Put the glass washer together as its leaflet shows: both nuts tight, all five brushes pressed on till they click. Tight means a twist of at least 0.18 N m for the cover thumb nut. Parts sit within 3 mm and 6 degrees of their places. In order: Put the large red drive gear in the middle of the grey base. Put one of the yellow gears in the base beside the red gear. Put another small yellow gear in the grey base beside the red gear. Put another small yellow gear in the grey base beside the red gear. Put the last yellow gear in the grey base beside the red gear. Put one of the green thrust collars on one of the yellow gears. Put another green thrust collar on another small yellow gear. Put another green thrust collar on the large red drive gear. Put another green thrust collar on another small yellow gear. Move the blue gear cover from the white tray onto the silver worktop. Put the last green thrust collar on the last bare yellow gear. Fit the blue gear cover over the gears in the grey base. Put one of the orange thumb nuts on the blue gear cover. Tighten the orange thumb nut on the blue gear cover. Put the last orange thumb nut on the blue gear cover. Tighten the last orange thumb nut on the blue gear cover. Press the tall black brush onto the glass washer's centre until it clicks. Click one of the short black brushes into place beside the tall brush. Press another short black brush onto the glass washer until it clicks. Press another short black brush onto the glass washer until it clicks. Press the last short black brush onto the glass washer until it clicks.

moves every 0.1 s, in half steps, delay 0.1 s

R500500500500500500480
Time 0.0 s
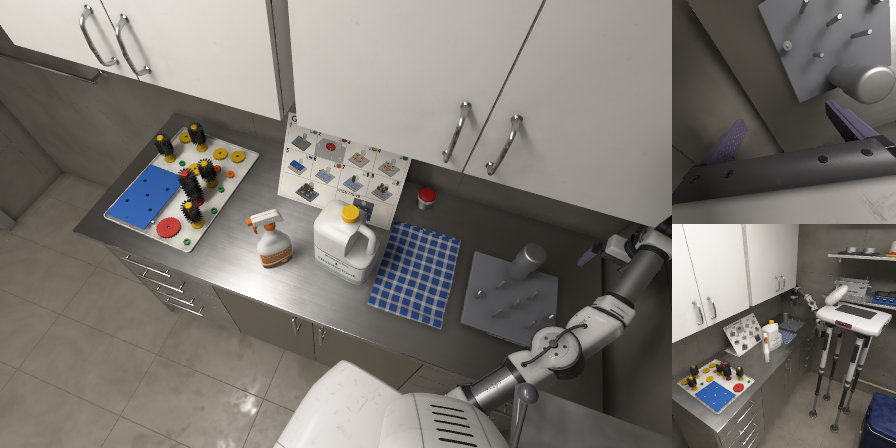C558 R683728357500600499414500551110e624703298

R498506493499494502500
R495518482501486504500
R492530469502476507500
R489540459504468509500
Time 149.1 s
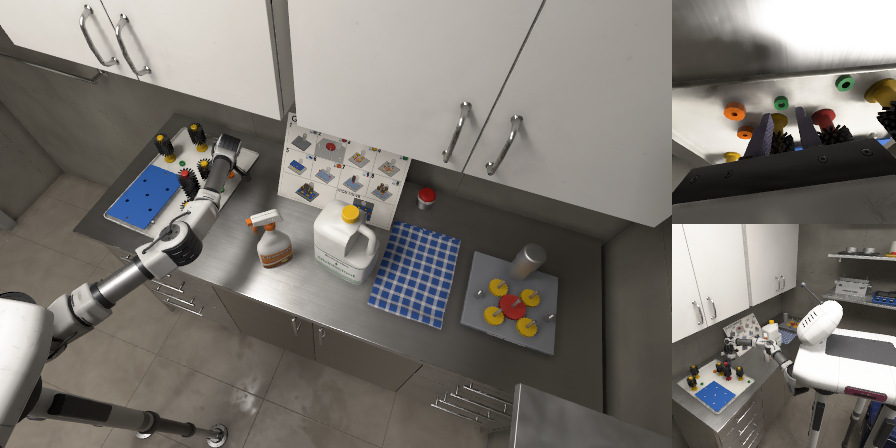C558 R402773453465594507480499402032e409711360

hold
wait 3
R499516502
R499530504
R497538503
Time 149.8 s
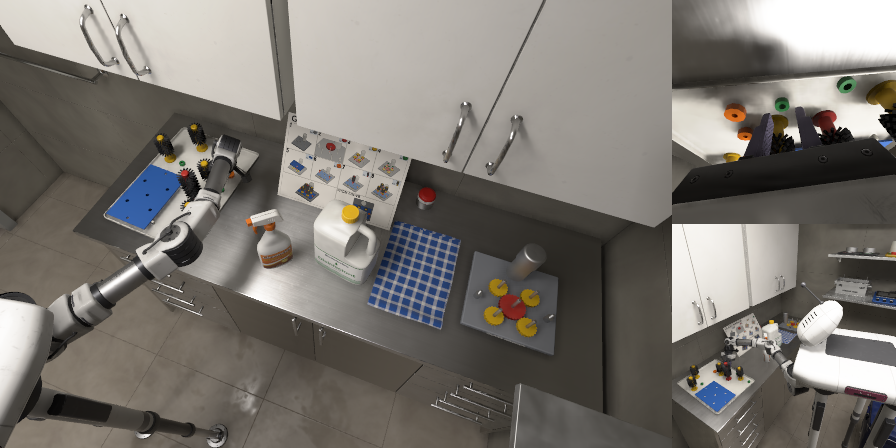C558 R402775453466594507480500402032e409711359

R499530504
R499518502
hold
hold
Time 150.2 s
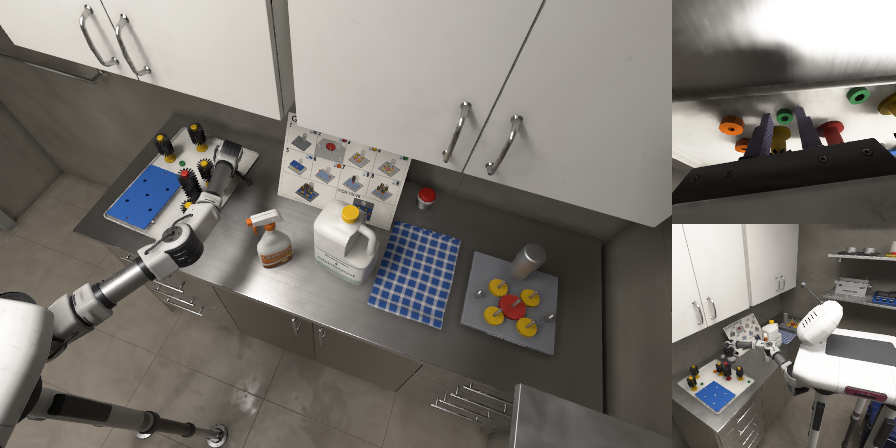C558 R402780453465594507480500402032e409714360

R500500500502500501478
hold
hold
hold
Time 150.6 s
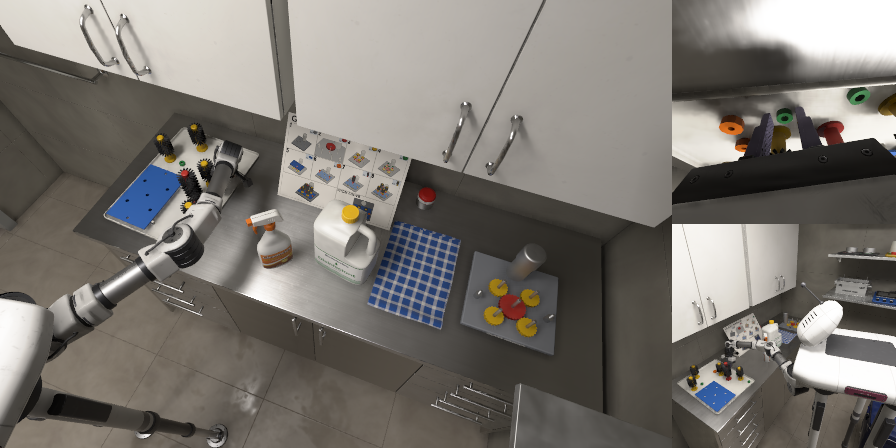C558 R402780453465593508480501402032e409714360

hold
R500500500
hold
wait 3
R501476502505502497500
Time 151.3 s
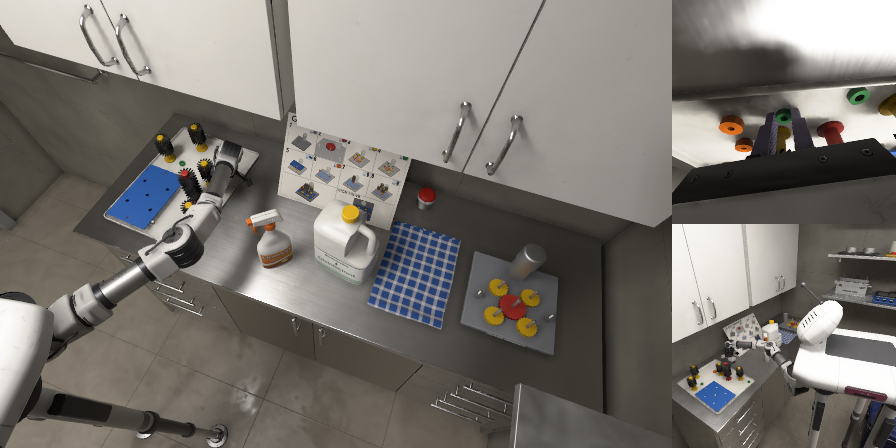C558 R402780453465593508480501402021e409714360

R503448503510506494500
R507418506519510491500
R508406508526512489500
R503398511530514488500
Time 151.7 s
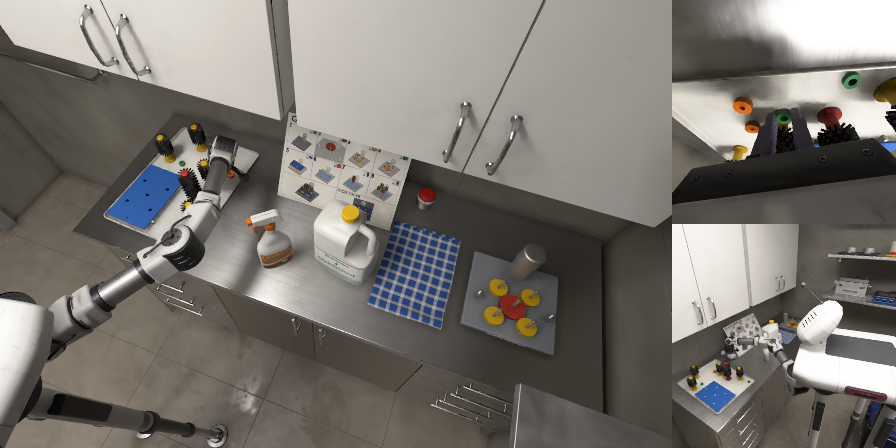C558 R403771454469594515476508403021e412708355

R494396513532512488500
R471400515536508491500
R448404515535504495500
R430410514534502497500
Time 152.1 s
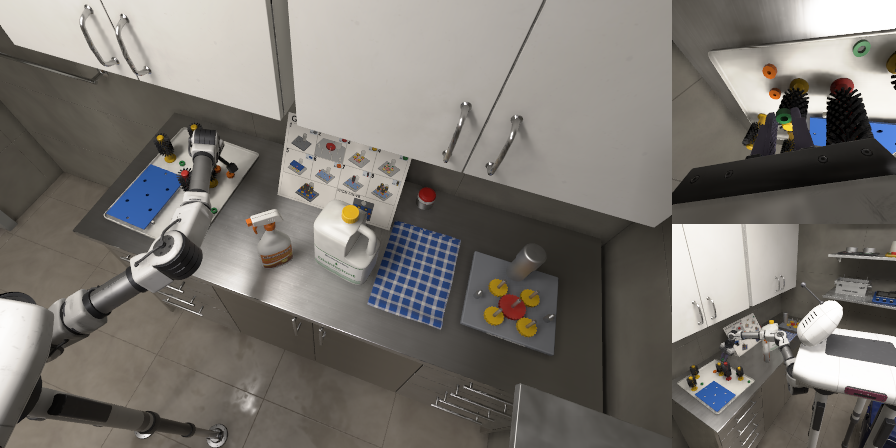C558 R400749457480589541470535411021e417695343

R423414514534500499500e505472468
R419418515534500499500e509494476
R422418513534498499500e511508482
R422416513534498499500e503496488
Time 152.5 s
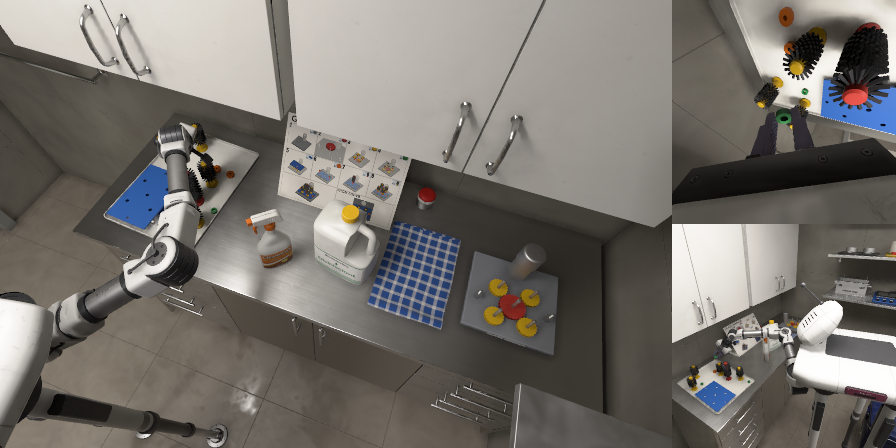C558 R384731460481577561470554422021e418688336

R426420512531498500500e502500494
R439436510525500499500e500500500
R459456507519500499500e498496501
R478478504
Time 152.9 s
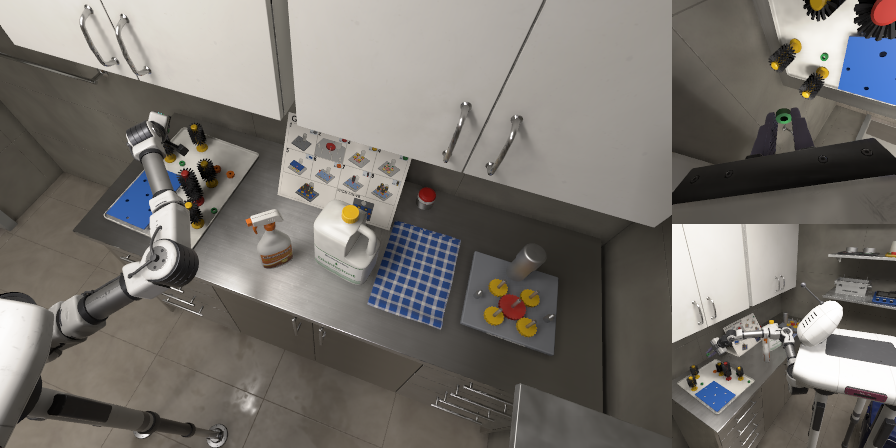C558 R370717462481564575471569434021e418688335

hold
hold
R502500501
hold
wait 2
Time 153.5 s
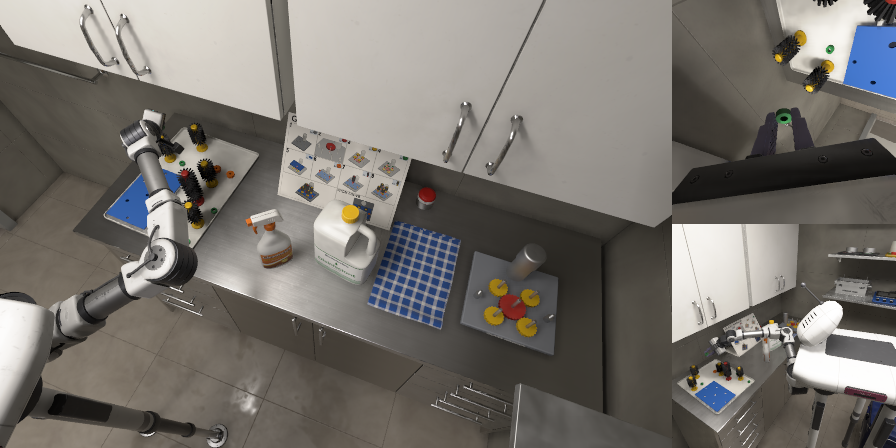C558 R369715462481562576472571435021e418687335

B501498498
B503495494
B505490490
B506486485
B508482481
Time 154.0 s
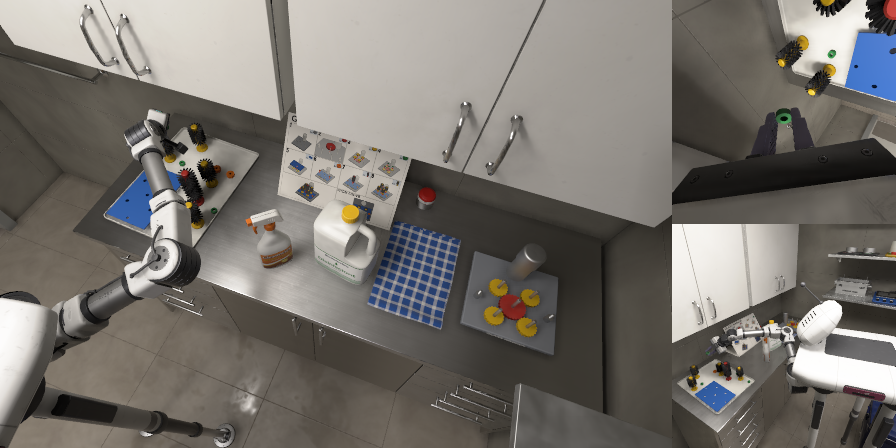C558 R374715462482562576471571436021e421687335

B510479477
B512476473
B513472469
B514468466
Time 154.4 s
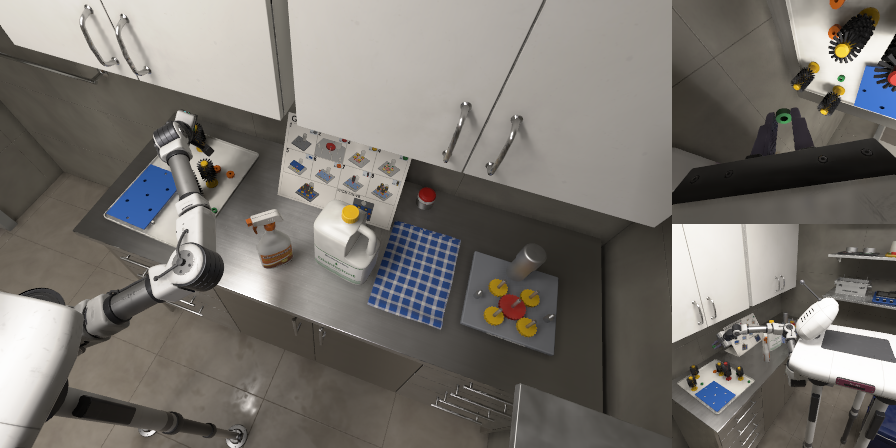C558 R392715463486562577467571437021e435687332

B515465463
B517463460
B518460457
B519458454
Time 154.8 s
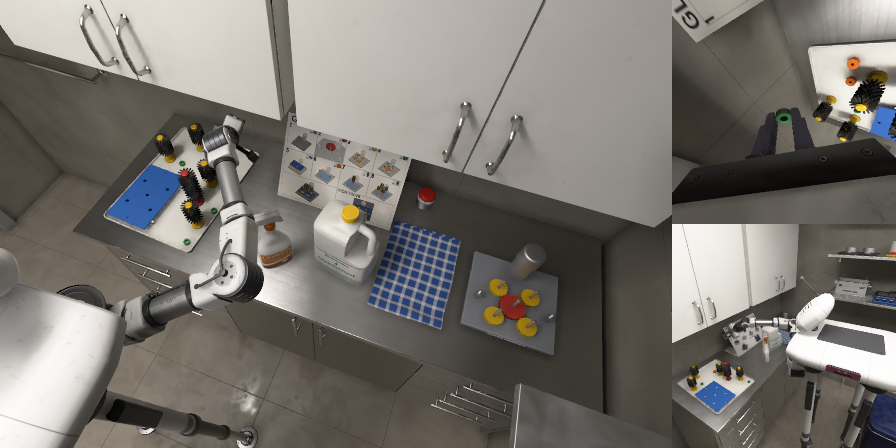C558 R432715460495562578460571441021e458687326

B519456452
B520454450
B520452449
B521452448
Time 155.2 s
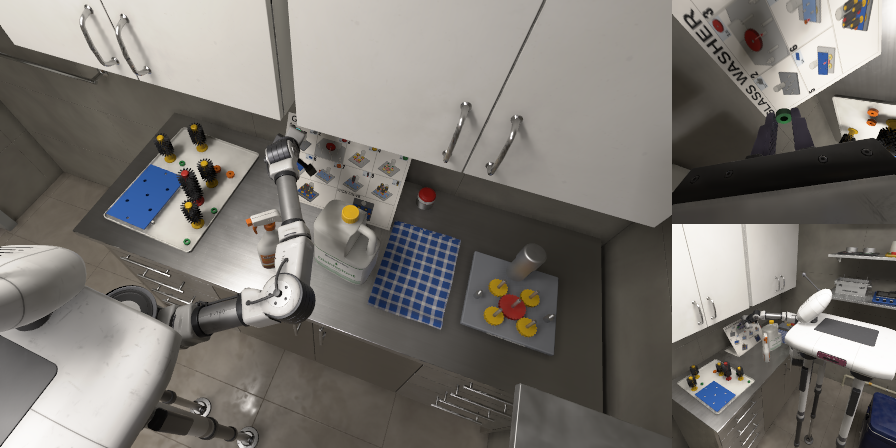C558 R479715451506562578453571447021e486687315

B521451448
B521451447
B521451447
B521452447
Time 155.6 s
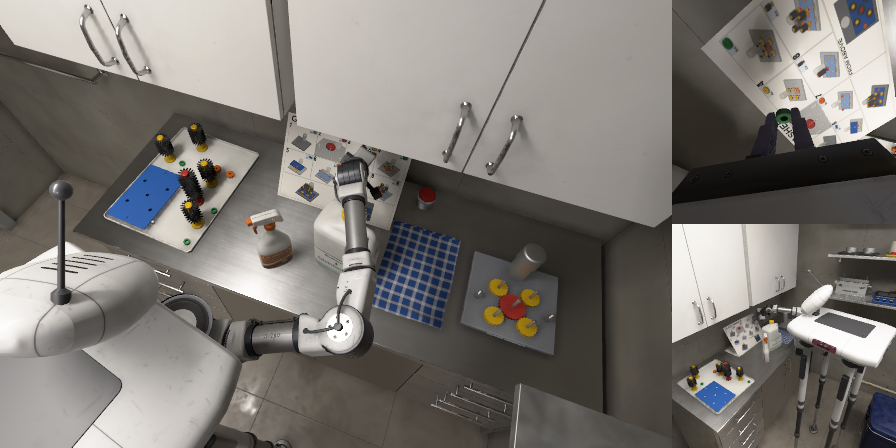C558 R529715434517562577446571455021e516687298

B521452448
B521453450
B520455452
B519457453
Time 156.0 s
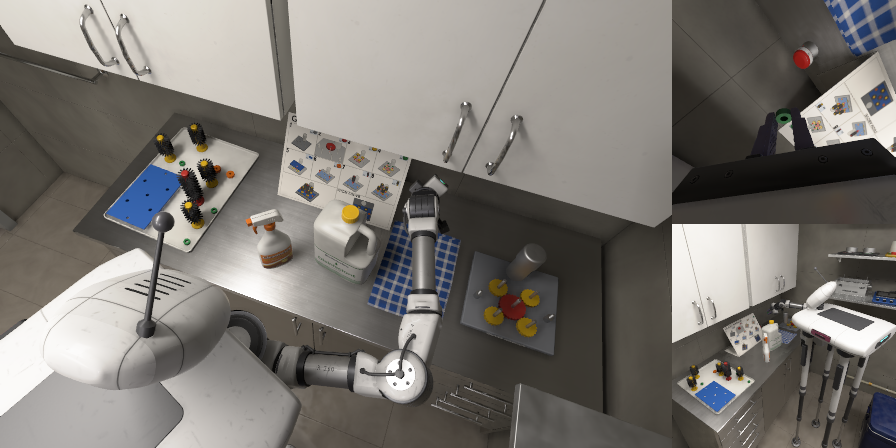C558 R575715410528562573440571463021e543687278

B518459455
B517461458
B516464461
B515466464
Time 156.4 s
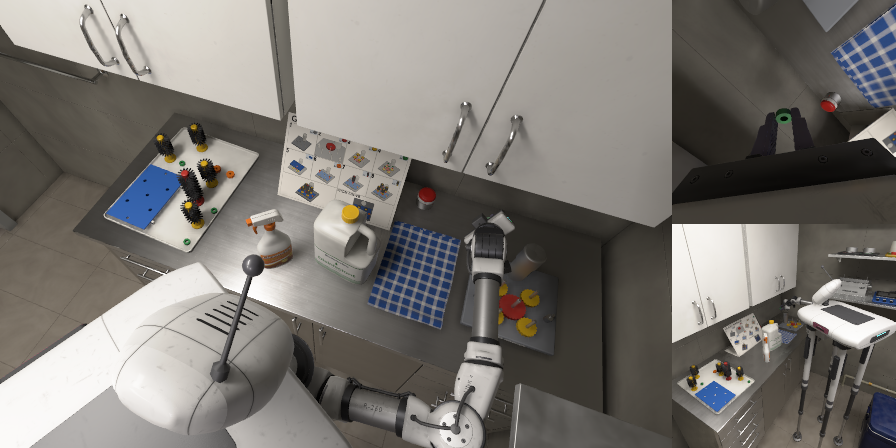C558 R612715383537562569435571471021e563687257

B514470467
B512473471
B511477474
B509480479
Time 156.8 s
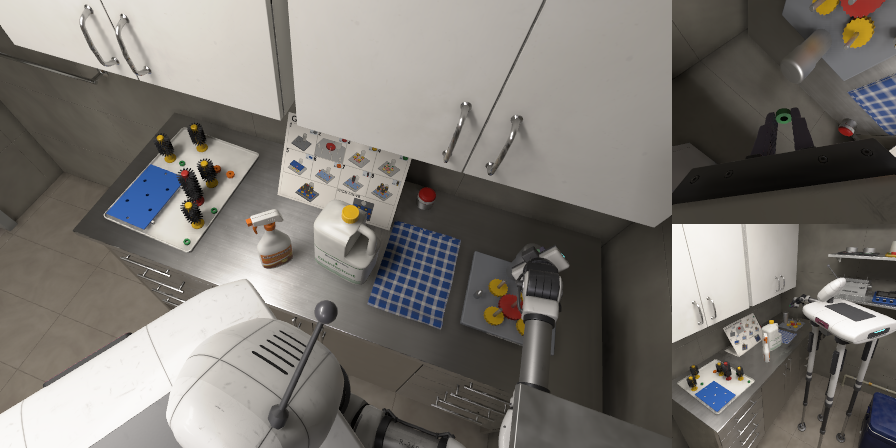C558 R638715361543562565433571477021e576687239

B508485483
B506489487
B504493491
hold
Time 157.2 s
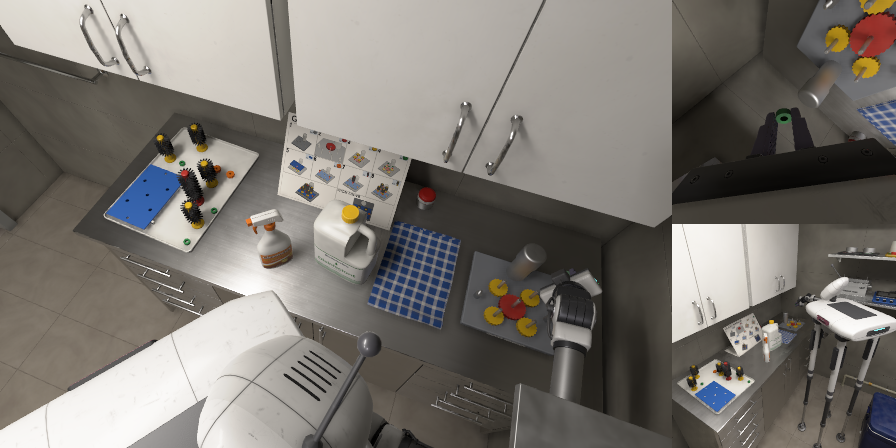C558 R650715348547562563432571481021e583687230

hold
hold
hold
hold
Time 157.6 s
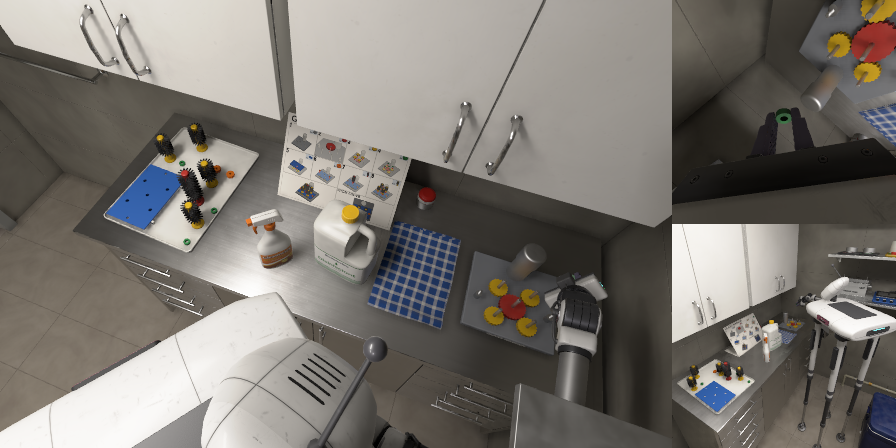C558 R651715346547562563432571481021e584687228

R500518506497502510500
R498538516495504519500
R494560528492506527500
R489572530491506533500
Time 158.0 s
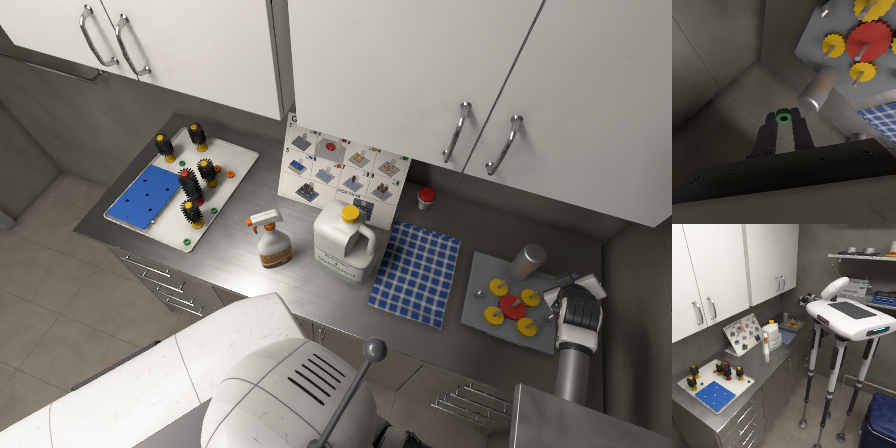C558 R651718347544566561427566481021e585688231

R483576533488506536500
R478576533487506538500
R474574534485506537500
R467572535485506537500
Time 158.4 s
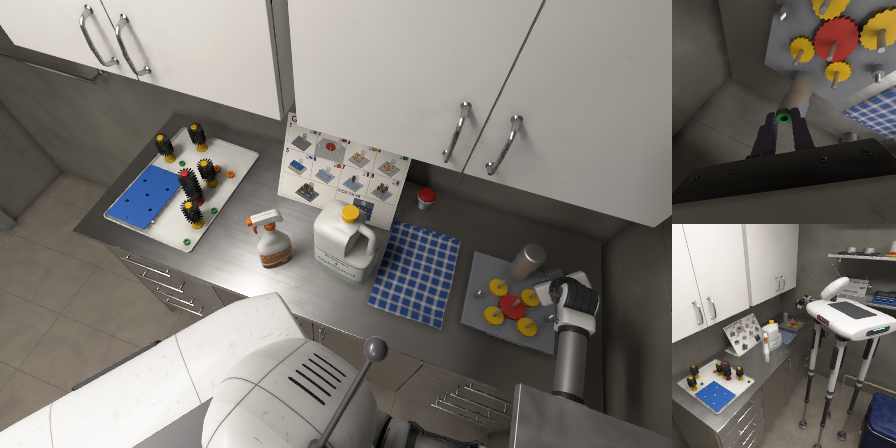C558 R648733354529579554413545480021e591691241

R462570533483504537500
R458566532484504535500
R456562531484502535500
R455556529483502531500
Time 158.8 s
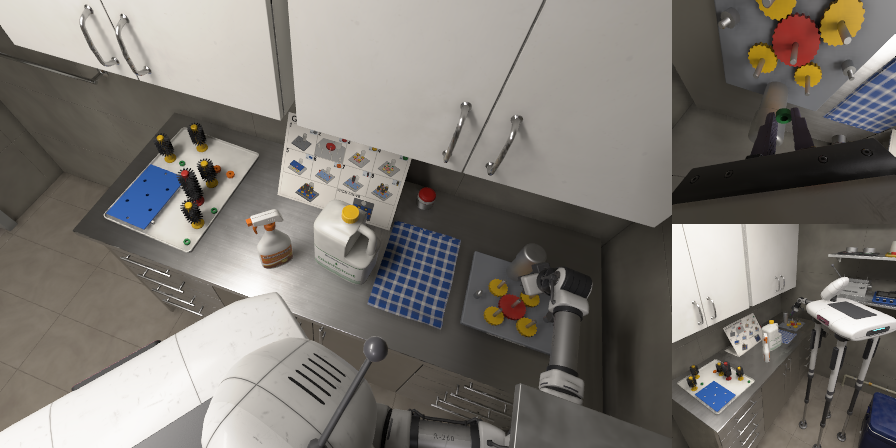C558 R641747360509590544404520480021e595696253

R462546523487500523500
R475536514492500514500
R490520506496500507500
hold
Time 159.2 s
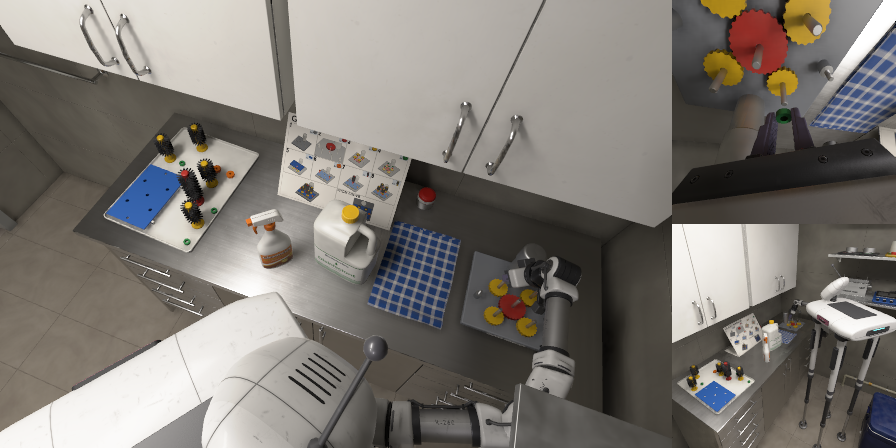C558 R634757365494593535402501480021e597701263

hold
hold
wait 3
R501510496
R502518494500502500500
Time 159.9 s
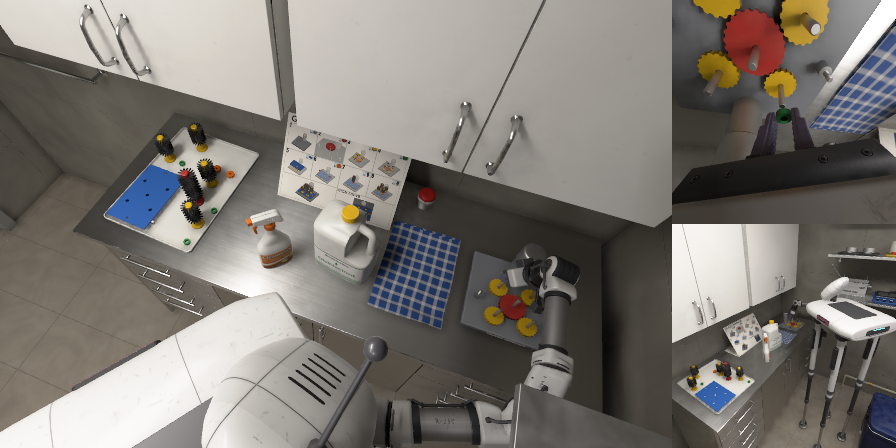C558 R633758365493594534402500480021e598701264

R501524496
R501528498
R500542500
R501560498
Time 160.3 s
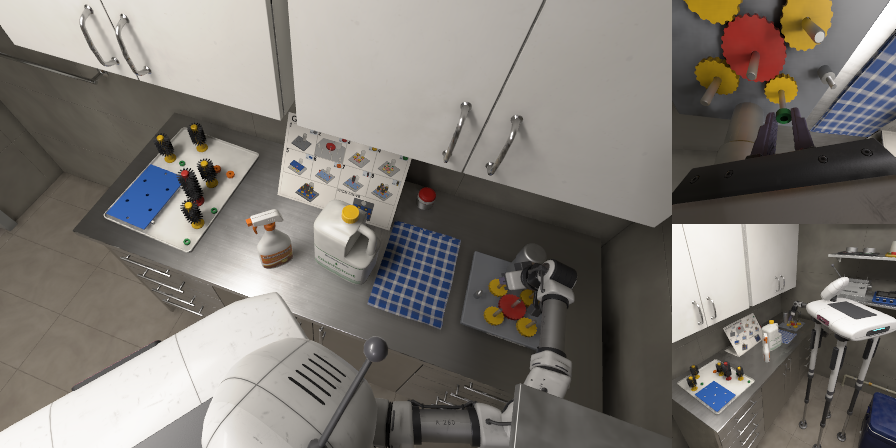C558 R634761365493593535402500481021e598703263

R499558498
R499542498
R501522498
hold
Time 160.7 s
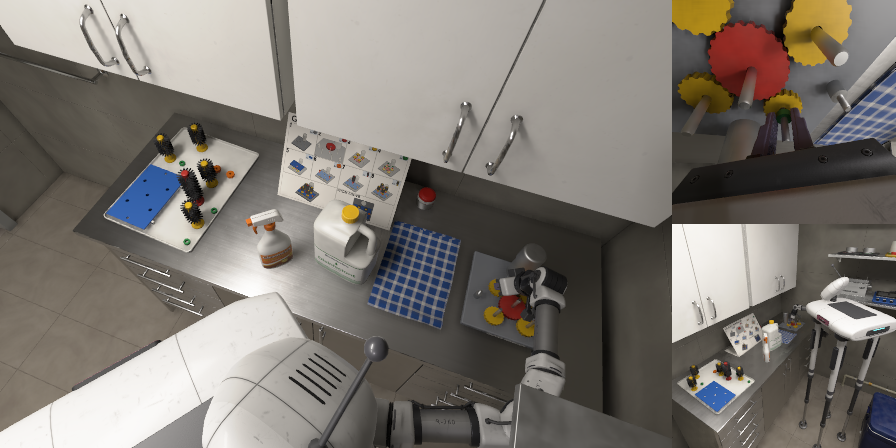C558 R634772364493594535402500481020e599707263

hold
hold
R500500500500500500511
hold
hold
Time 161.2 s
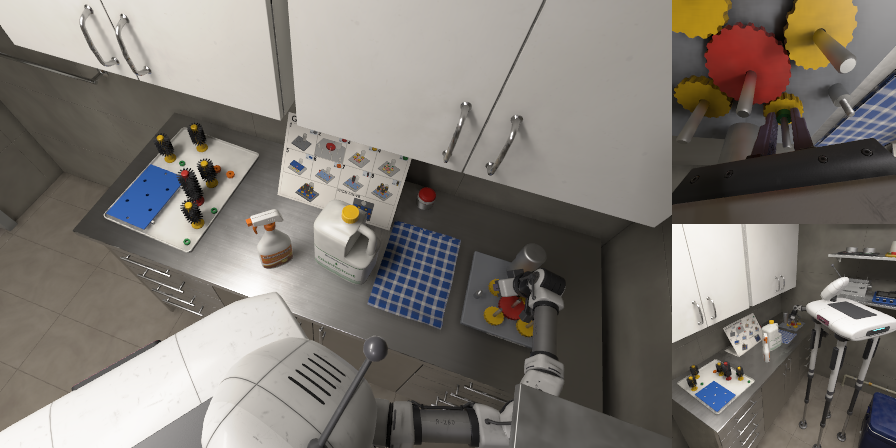C558 R634773364493593535402500481020e599708263

hold
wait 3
R500498500
hold
hold
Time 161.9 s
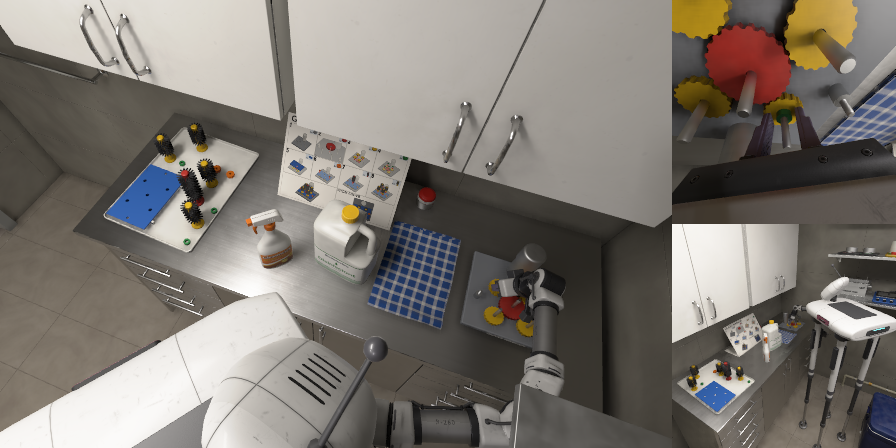C558 R634773364493594535402500481031e599708263

hold
R503478490499498502500
R504452478
R499428458495494503500
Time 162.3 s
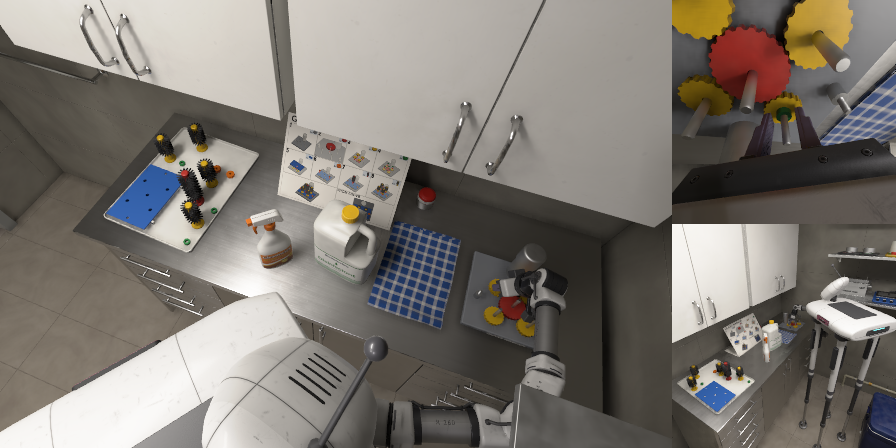C558 R634770363492594534402499480031e599708262

R487422442491486502500
R469420433484478498500
R452428428481474495500e480444459
R437450420482468491500e476452444
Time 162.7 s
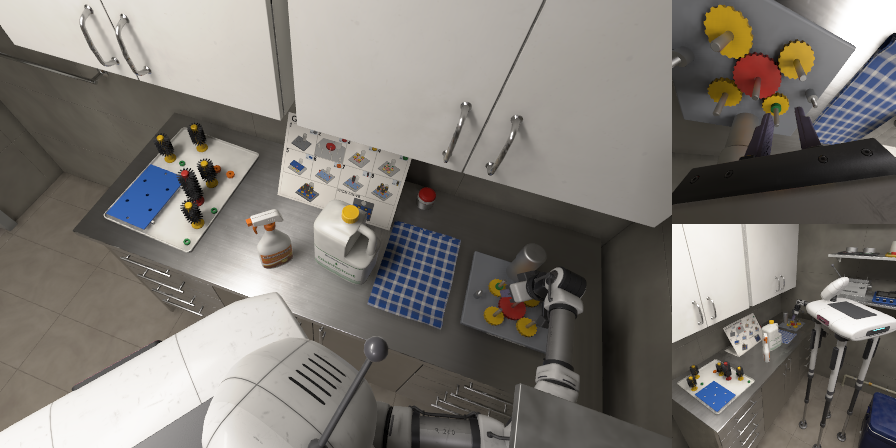C558 R630755352490596526405498470031e596699256

R432476408486466490500e472466424
R432500400490464491500e468480408
R435512397494464492500
R437522397498466491500
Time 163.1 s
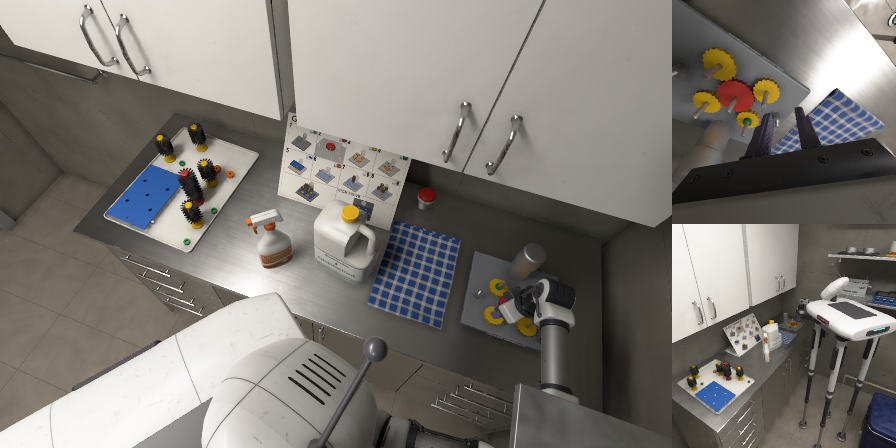C558 R617751333492598516414501449031e591691241

R439526398500466492500
R441530398500466492500
R441532398500466494500
R441532398500466494500
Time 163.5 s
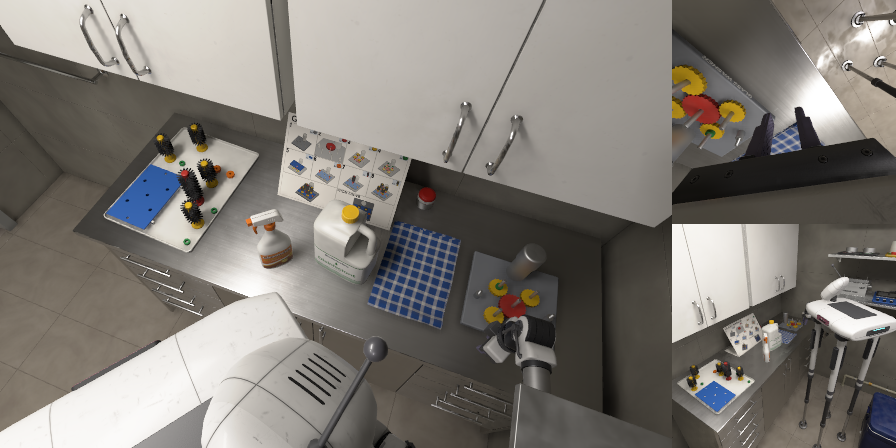C558 R605756312494599514429506430031e581691221

R443532399502466494500e426530407
R443530401502468492500e418536408
R445530406500470492500
R455524423500474494500
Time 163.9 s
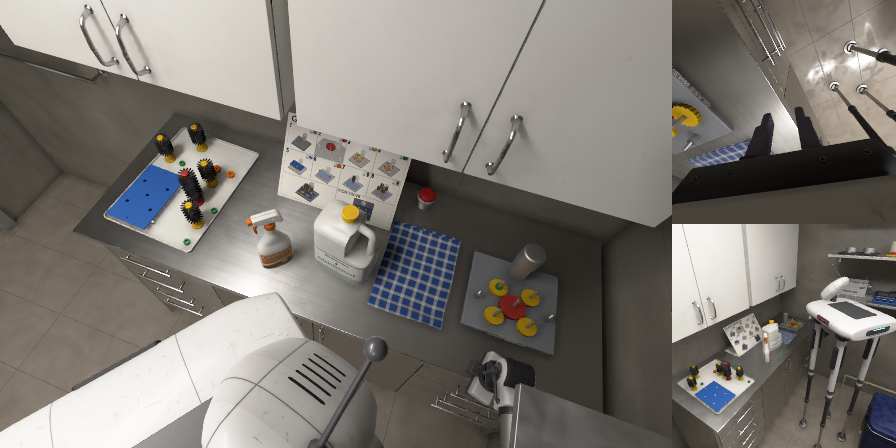C558 R593762292496599515447510416031e566697201

R468518443499480498500
R483510470500490500500
hold
hold
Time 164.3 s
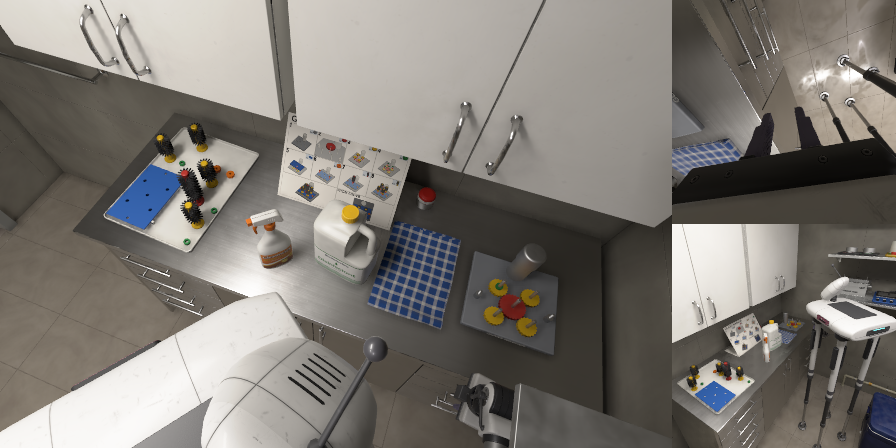C558 R588765282496599514457511410031e554701191

R500500500
hold
B499502502
B497506506
B493513512
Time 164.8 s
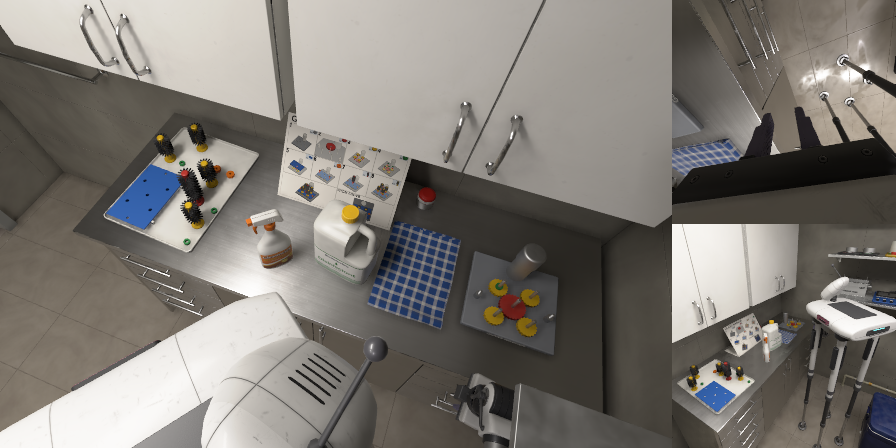C558 R588765282496599514457511410031e554701191

B489520519
B485527525
B481532530
B479537534
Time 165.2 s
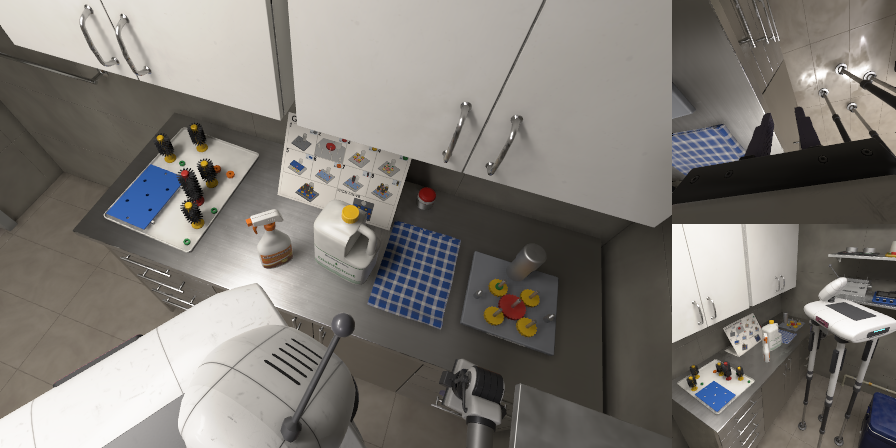C558 R580766290495599514461511409031e548701200

B477540537
B476542540
B475542541
B475542540
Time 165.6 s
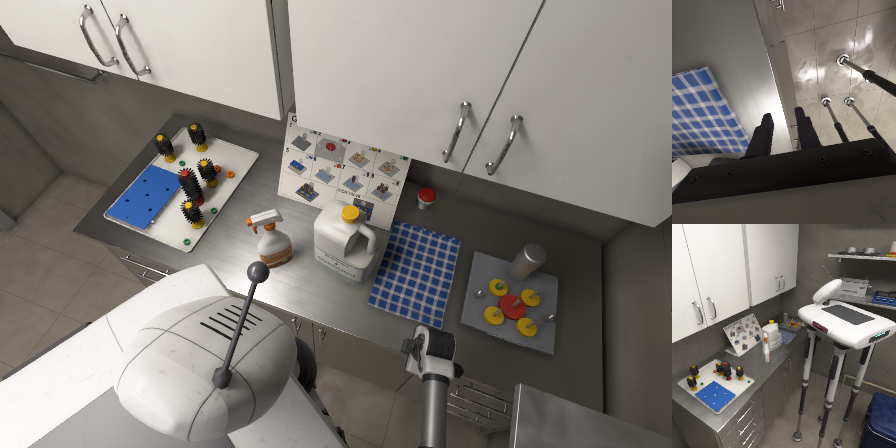C558 R555766312494599513471511405031e535701216

B476540538
B478538536
B481534532
B484529527
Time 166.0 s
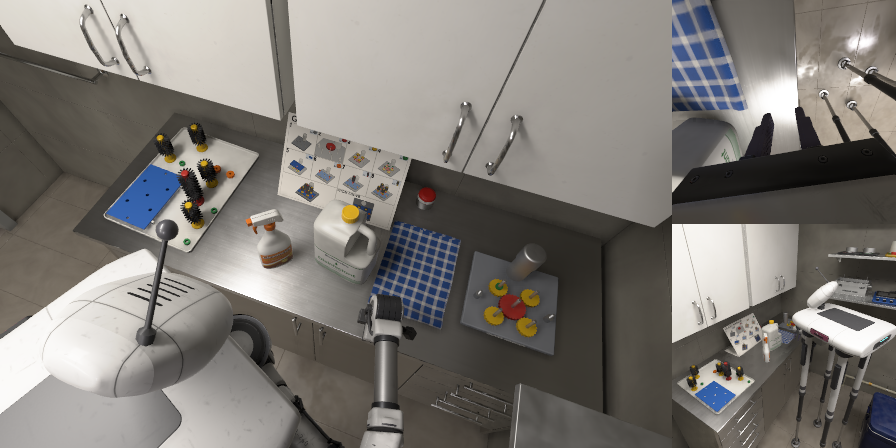C558 R528765329492599513482511402031e519701232

B487523522
B491516516
B495509509
B497505505
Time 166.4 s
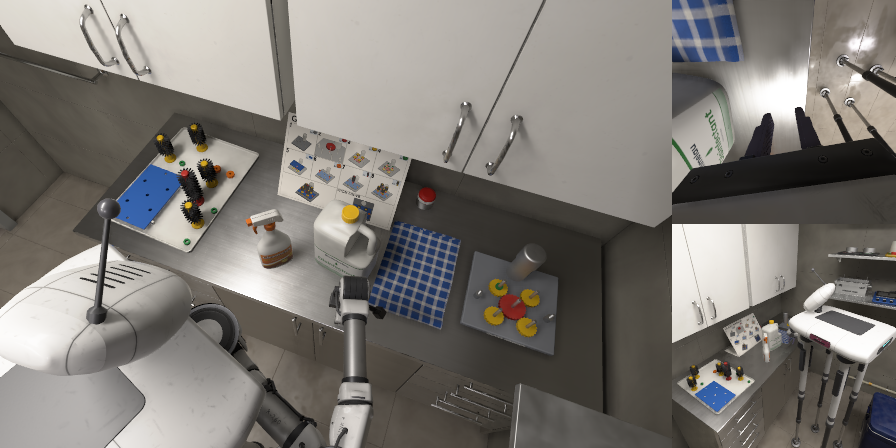C558 R511765339492599512488511401031e508701241

B493507507
B486513515
B477521525
B470529533
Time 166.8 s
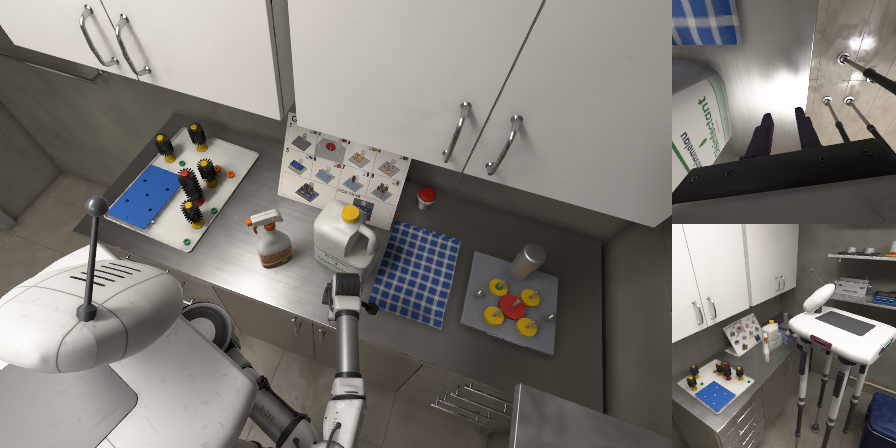C558 R506766341491599512490511401031e504701243

B464535540
B459538544
B456539547
B456540547
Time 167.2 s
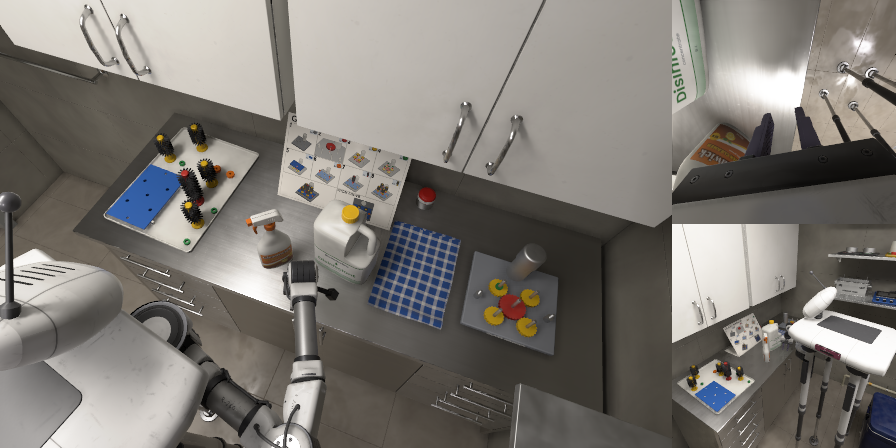C558 R481766347490599511499511401031e486701250

B458539545
B462536542
B466531537
B472525531
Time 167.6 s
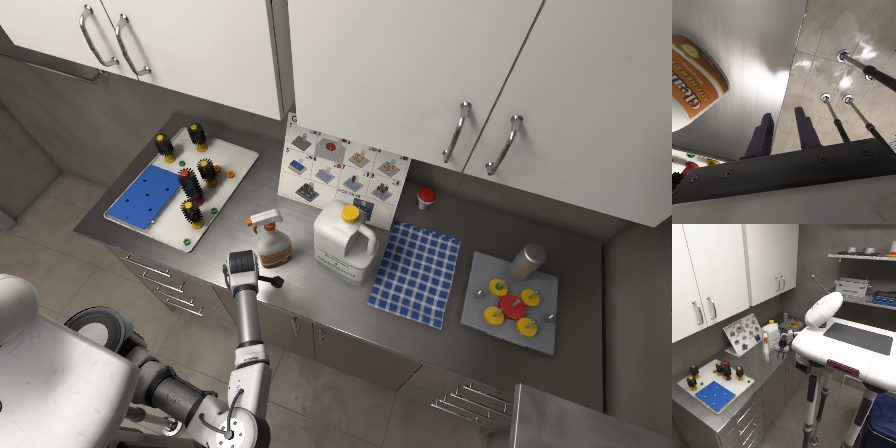C558 R441765351489599509514511402031e463701256

B480519522
B488511513
hold
hold
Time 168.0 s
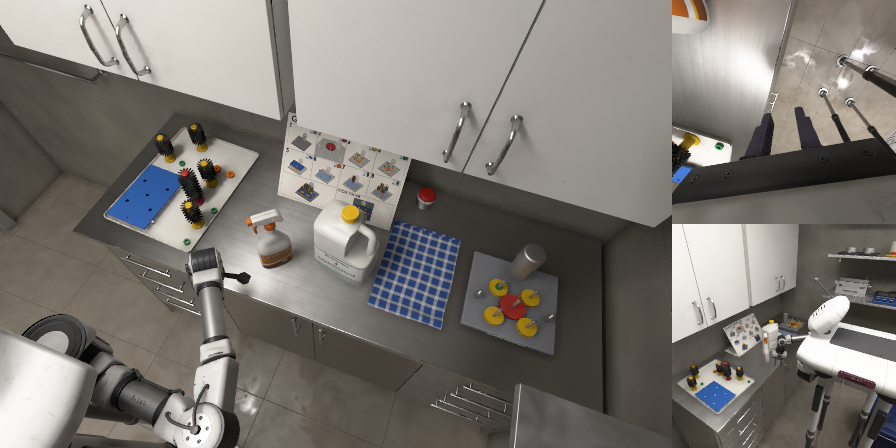C558 R422765350488599509520511403031e450701257

hold
hold
hold
hold
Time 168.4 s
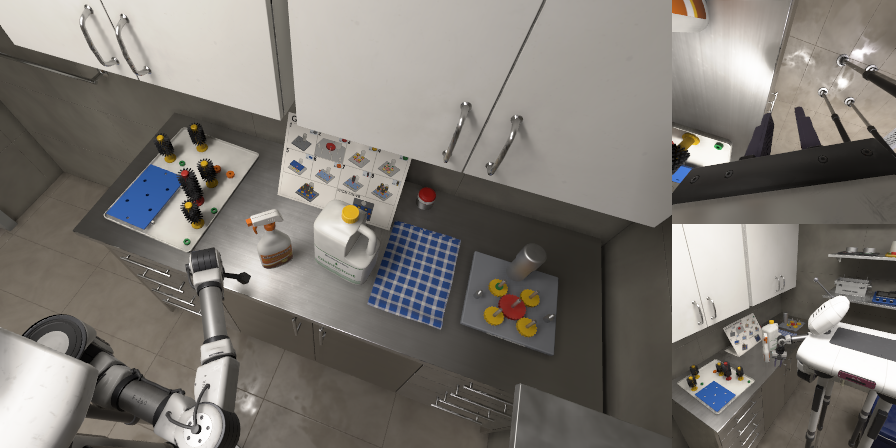C558 R422765350488599509520511403031e451701257

hold
R484502518499494498500
R468506541499490498500
R449510565497484495500
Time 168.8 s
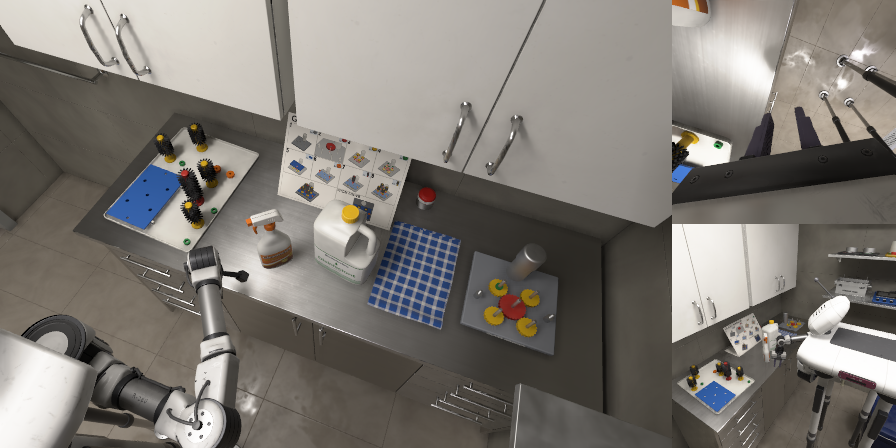C558 R420766352489599508523510403031e451701259

R439512576497480495500
R433510583498476493500
R433512585498476493500
R433510585498476493500
